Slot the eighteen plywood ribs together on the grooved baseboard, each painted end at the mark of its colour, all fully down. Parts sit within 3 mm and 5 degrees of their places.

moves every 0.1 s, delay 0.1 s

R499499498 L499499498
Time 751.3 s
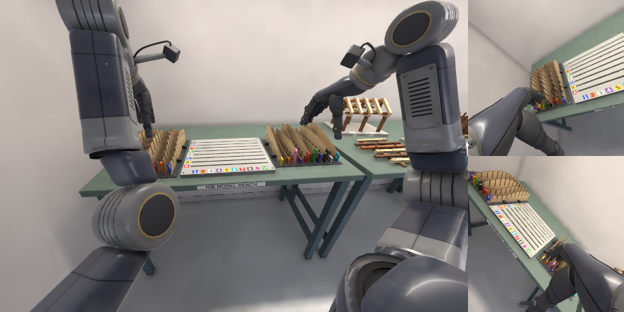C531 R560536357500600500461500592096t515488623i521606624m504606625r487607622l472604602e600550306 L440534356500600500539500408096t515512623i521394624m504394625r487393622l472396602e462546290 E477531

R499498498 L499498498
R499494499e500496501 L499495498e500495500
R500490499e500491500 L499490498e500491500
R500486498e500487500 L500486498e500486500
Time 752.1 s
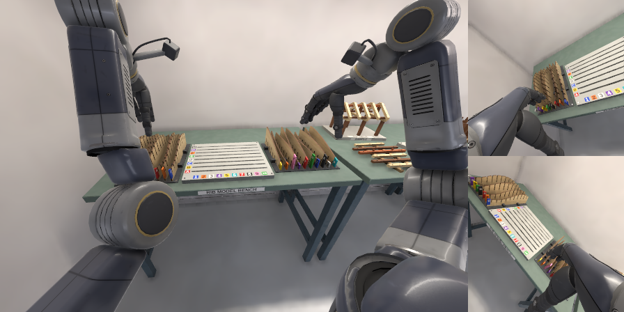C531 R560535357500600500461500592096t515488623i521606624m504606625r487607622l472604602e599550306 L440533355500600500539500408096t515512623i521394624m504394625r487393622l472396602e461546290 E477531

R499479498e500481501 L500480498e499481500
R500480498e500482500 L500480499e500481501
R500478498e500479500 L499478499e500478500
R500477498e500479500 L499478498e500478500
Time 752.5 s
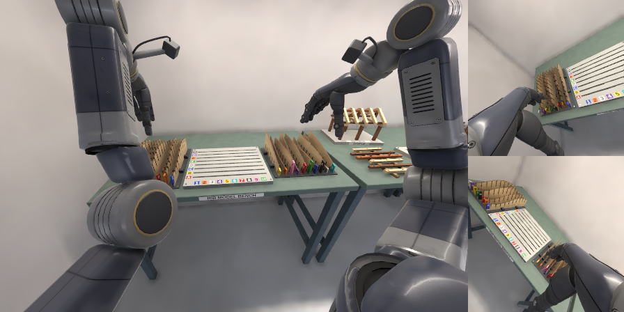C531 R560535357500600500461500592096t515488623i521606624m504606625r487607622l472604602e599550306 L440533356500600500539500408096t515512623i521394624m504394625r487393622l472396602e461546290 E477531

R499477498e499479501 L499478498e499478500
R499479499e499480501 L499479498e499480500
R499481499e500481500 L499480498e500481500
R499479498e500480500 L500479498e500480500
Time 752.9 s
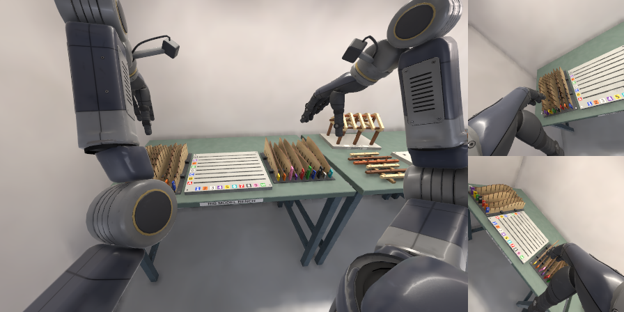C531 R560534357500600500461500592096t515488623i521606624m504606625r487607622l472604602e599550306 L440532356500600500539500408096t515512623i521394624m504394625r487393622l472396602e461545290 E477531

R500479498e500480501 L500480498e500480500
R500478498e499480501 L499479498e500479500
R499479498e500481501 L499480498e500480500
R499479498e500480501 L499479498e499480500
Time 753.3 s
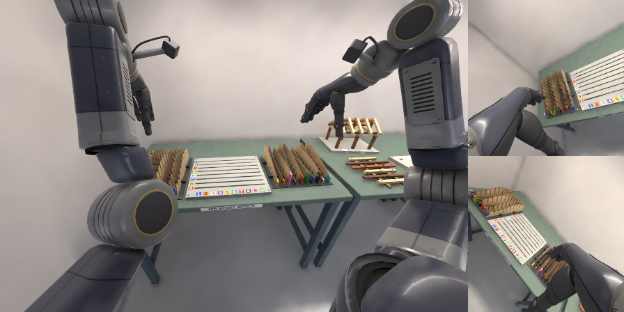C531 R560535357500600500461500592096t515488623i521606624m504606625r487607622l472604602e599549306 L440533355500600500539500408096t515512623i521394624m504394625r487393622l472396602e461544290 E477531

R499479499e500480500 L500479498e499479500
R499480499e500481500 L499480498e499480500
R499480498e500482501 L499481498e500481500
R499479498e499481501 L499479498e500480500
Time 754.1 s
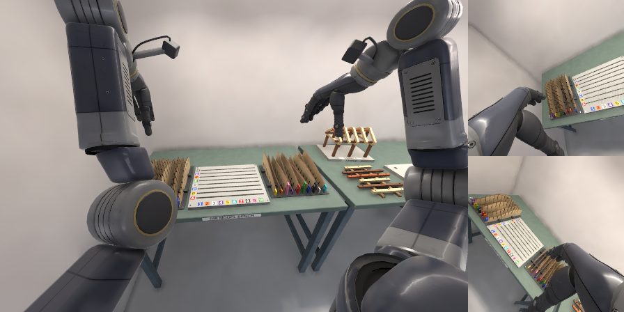C531 R560535357500600500461500592096t515488623i521606624m504606625r487607622l472604602e599549306 L440533355500600500539500408096t515512623i521394624m504394625r487393622l472396602e461545290 E477531

R499480498e500481501 L499480498e500481500
R499484498e501484500 L499484498e501484501
R499488498e501489500 L499489498e501489501
R499493498 L500493498
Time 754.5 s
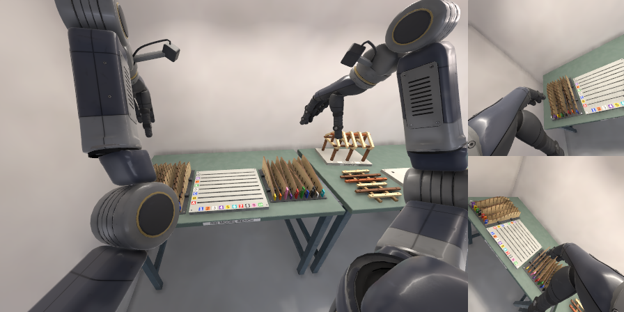C531 R560536357500600500461500592096t515488623i521606624m504606625r487607622l472604602e600551306 L440534355500600500539500408096t515512623i521394624m504394625r487393622l472396602e462547290 E477531

hold
hold
hold
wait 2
L499499498e489503503
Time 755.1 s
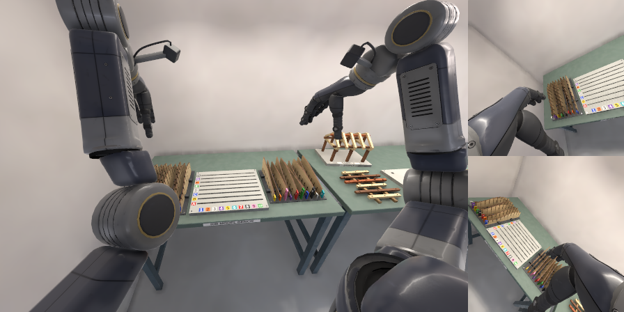C531 R560536357500600500461500592096t515488623i521606624m504606625r487607622l472604602e600550306 L440534355500600500539500408096t515512623i521394624m504394625r487393622l472396602e462546290 E477531

Le481506505
Le479505505
R499499499 Le480505503
Le480503502
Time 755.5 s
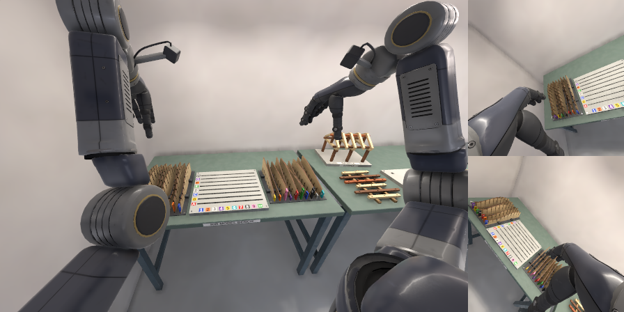C531 R560537357500600500461500592096t515488623i521606624m504606625r487607622l472604602e600550306 L440535355500600500539500408096t515512623i521394624m504394625r487393622l472396602e456549292 E477531

hold
hold
hold
hold
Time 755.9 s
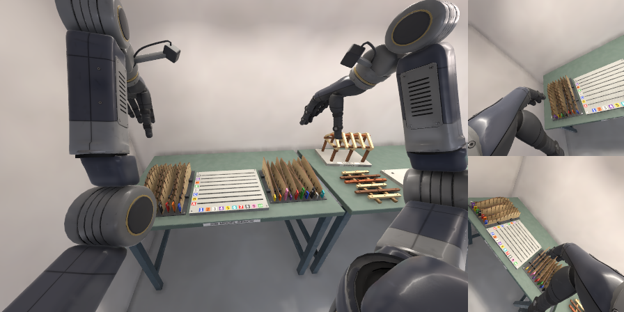C531 R560536357500600500461500592096t515488623i521606624m504606625r487607622l472604602e600550306 L440534355500600500539500408096t515512623i521394624m504394625r487393622l472396602e451549292 E477531

hold
hold
B503499498
B509498495
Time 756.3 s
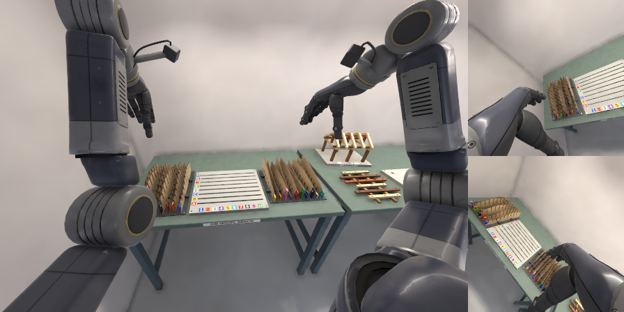C531 R560536357500600500461500592096t515488623i521606624m504606625r487607622l472604602e600550306 L440534355500600500539500408096t515512623i521394624m504394625r487393622l472396602e451549292 E477531

B517496491
B524494487
B531492483
B537491480
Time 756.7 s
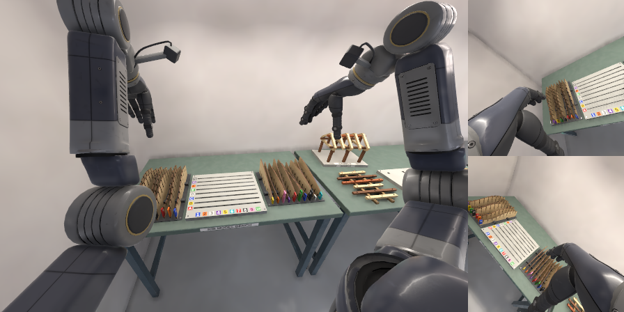C531 R560536357500600500461500592096t515488623i521606624m504606625r487607622l472604602e599550306 L440534356500600500539500408096t515512623i521394624m504394625r487393622l472396602e450549292 E477531

B543489478
B547488475
B550487473
B552487471
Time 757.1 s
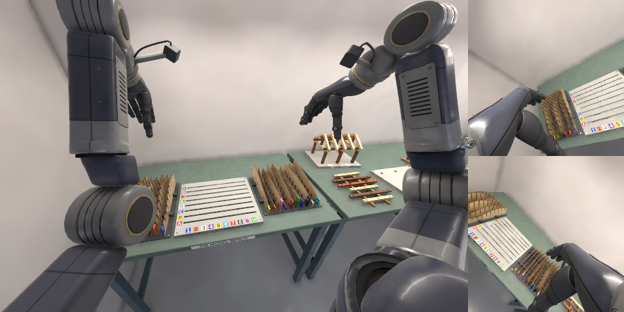C531 R560536357500600500461500592096t515488623i521606624m504606625r487607622l472604602e599550305 L440534356500600500539500408096t515512623i521394624m504394625r487393622l472396602e451549289 E477531

B553486471
B554486471
B553486471
B551486472
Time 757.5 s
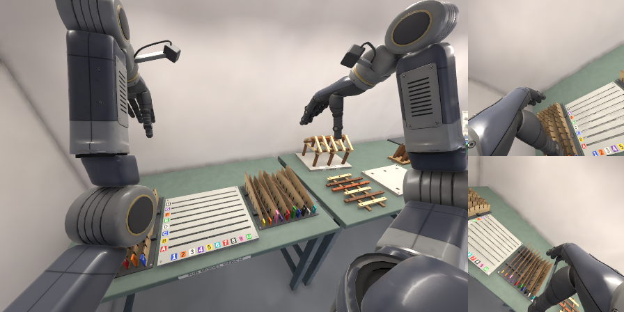C531 R560536357500600500461500592096t515488623i521606624m504606625r487607622l472604602e599550304 L440534355500600500539500408096t515512623i521394624m504394625r487393622l472396602e451549289 E477531

B548487474
B545489476
B540490478
B534491481
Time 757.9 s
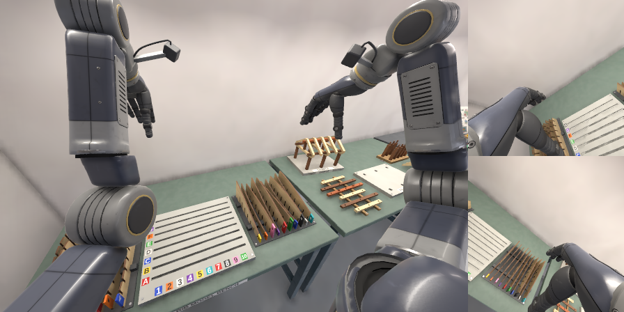C532 R560536356500600499461501592096t515488623i521606624m504606625r487607622l472604602e599550304 L440534355500600500539500408096t515512623i521394624m504394625r487393622l472396602e451549289 E477531

B528493485
B521495488
B513497492
B506499497
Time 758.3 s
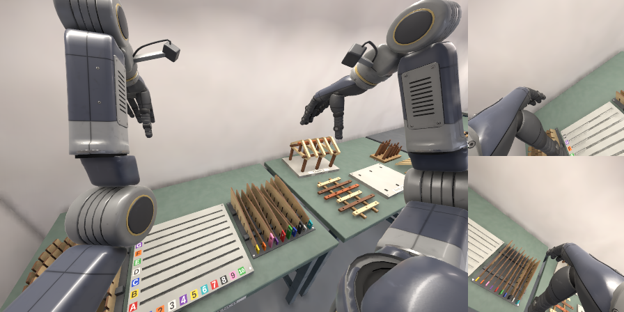C532 R560536356500600499461501592096t515488623i521606624m504606625r487607622l472604602e600550304 L440534355500600499539500408096t515512623i521394624m504394625r487393622l472396602e451549290 E477531

hold
R499498496
hold
hold
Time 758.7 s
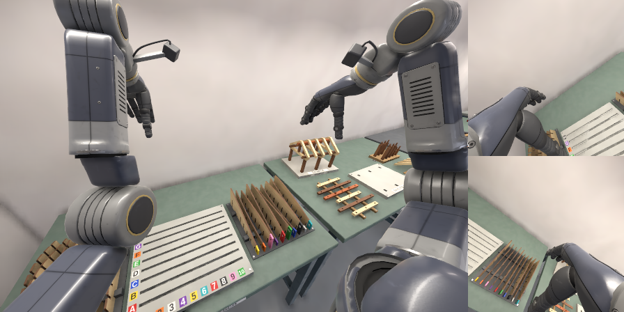C531 R560536356500600500461500592096t515488623i521606624m504606625r487607622l472604602e600550306 L440534355500600500539500408096t515512623i521394624m504394625r487393622l472396602e451549293 E477531

hold
hold
hold
hold
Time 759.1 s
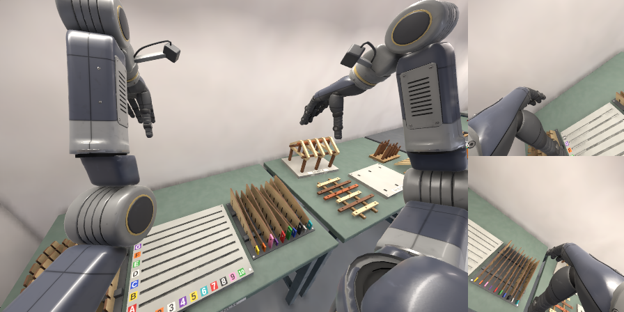C531 R560536357500600499461501592096t515488623i521606624m504606625r487607622l472604602e600550305 L440534355500600499539500408096t515512623i521394624m504394625r487393622l472396602e451549292 E477531

hold
E501501
E513515
E537542
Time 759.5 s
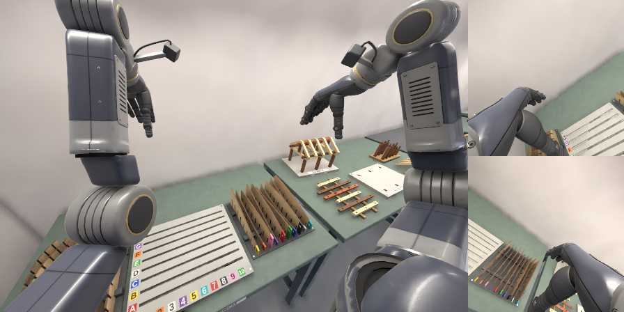C532 R561536356500600500462500593096t515488623i521606624m504606625r487607622l472604602e601550305 L441534356500600500538500407096t515512623i521394624m504394625r487393622l472396602e451548293 E478532

E563572
E579589
E576585
E554560
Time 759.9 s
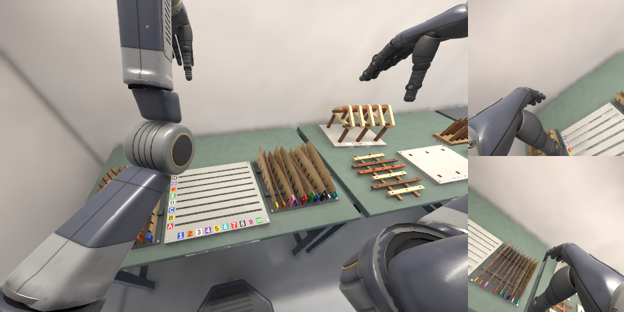C548 R591530341500600500486500599096t515488623i521606624m504606625r487607622l472604602e616544281 L474528370500600500514500401096t515512623i521394624m504394625r487393622l472396602e469543306 E492548

hold
hold
hold
hold
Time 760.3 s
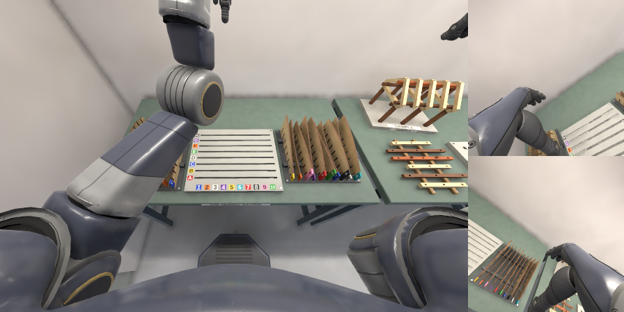C557 R605528330500600500500500600096t515488623i521606624m504606625r487607622l472604602e622542267 L494526375500600500500500400096t515512623i521394624m504394625r487393622l472396602e479541313 E500557

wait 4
Ri501500500m501500500r500484501l500495502
Ri502500500r500456492l502471507
Rm502500500r502438465l506442491
Ri502500500r503452448l507441463
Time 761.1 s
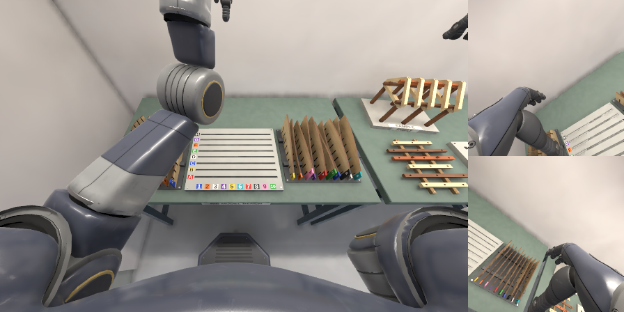C557 R605528329500600500500500600096t515488623i522605624m505606625r487575619l473586608e622542267 L494526375500600500500500400096t515512623i521394624m504394625r487393622l472396602e479540313 E500557

Rr503478457l505466455
Rl501492466
Rr500500495l500500489
Rr500500496l501500495
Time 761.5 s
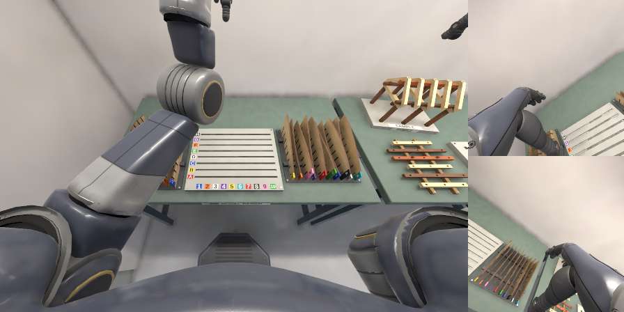C557 R605528329500600500500500600096t515488623i524605624m506606625r490540570l479538565e622542267 L494526375500600500500500400096t515512623i521394624m504394625r487393622l472396602e479540313 E500557

Rl500501498 L498499499
Rl500500498 L495497500501498499500
Rl500501499 L492495502503495498500e493502503
L488492504505492497500e486501507
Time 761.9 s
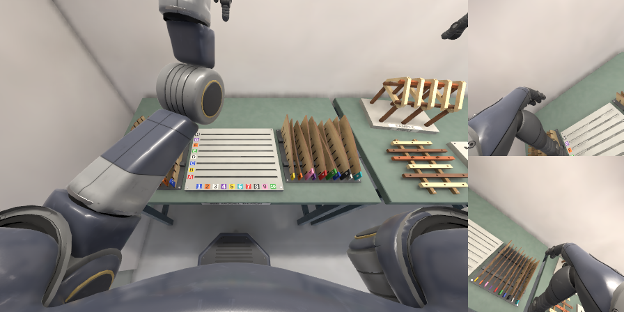C557 R605528329500600500500500600096t515488623i524605624m506606625r490540567l479539560e622542267 L494525375500600500501500400096t515512623i521394624m504394625r487393622l472396602e479540313 E500557

L484491505507489496500e483502509
L481489506508487495500e482503508
L480488507509486494500e477503509
L479488508510485493500e471503510
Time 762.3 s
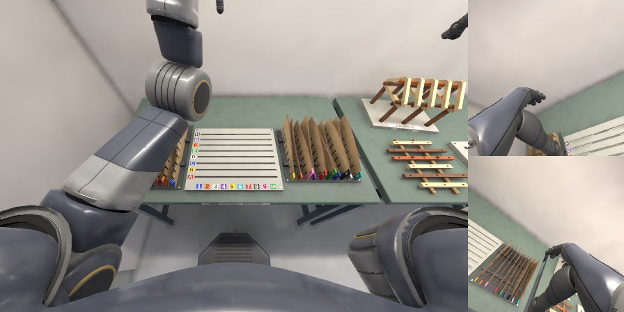C557 R605528329500600500500500600096t515488623i524605624m506606625r490540567l479539559e622542267 L488522379505599510517509402096t515512623i521394624m504394625r487393622l472396602e472541316 E500557

L478490508511484493500e467503510
L478492507512484493500e464504509
L479496507512484494500e462504507
L480503507511485494500e459504505
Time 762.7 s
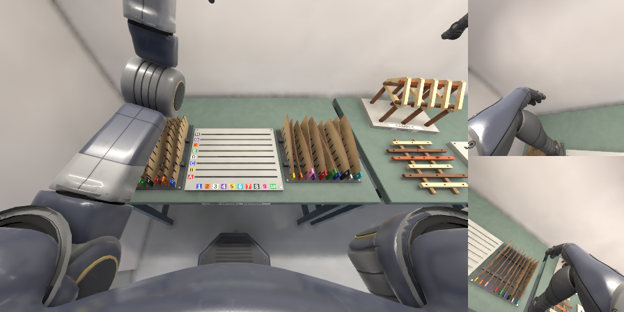C557 R605528329500600500500500600096t515488623i524605624m506606625r490540567l479539559e622542267 L479517383510595529541522411096t515512623i521394624m504394625r487393622l472396602e458543320 E500557

L481511507509485493500e456504502
L481519507507486493500e455504499
L480528506505487494500e457503497
L478537505503487494500e454503493
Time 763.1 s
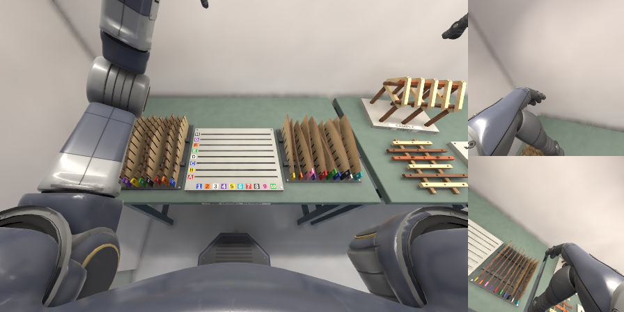C557 R605528329500600500500500600096t515488623i524605624m506606625r490540567l479539559e622542267 L472521388510589544561529427096t515512623i521394624m504394625r487393622l472396602e440544322 E500557

L475546503501486494500e455502490
L471555500498486494500e458503488
L467560497496486494500e461502486
L464564492494485494500e463502484
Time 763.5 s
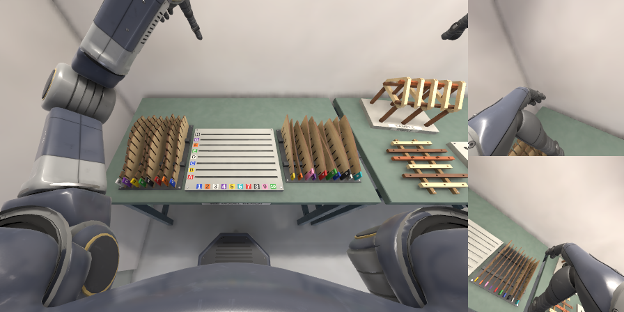C557 R605528329500600500500500600096t515488623i524605624m506606625r490540567l479539559e622542267 L461542390508588548577525442096t515512623i521394624m504394625r487393622l472396602e420546318 E500557

L462566487493484494500e467500483
L461564481492483494500e471499483
L461560477492483494500e475501484
L463555474492484495500e476501483
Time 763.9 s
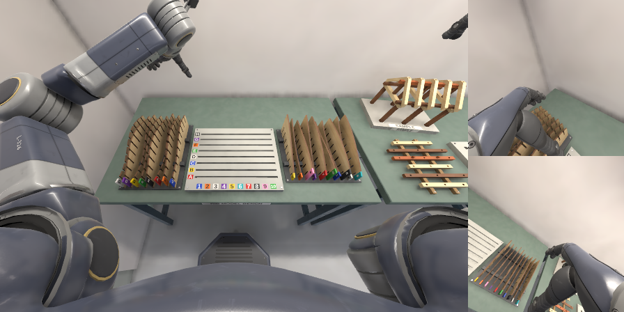C557 R605528329500600500500500600096t515488623i524605624m506606625r490540567l479539559e622542267 L445570385505591540591513460096t515512623i521394624m504394625r487393622l472396602e405546310 E500557

L466549473492485496500e482501486
L470542473493486496500e486501488
L476534475494488497500e488500489
L481525479495491498500e490500491
